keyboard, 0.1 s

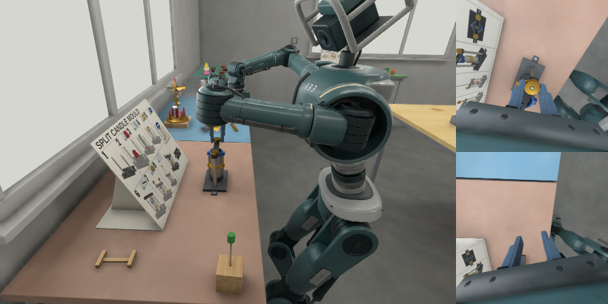R 41 385 1134, 0 100 -1, 98 0 22, 38. L -35 400 930, -1 100 0, 99 1 13, 28. Base. Camera 558, 1 44 90, 100 -2 0

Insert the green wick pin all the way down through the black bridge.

L> d1 z15
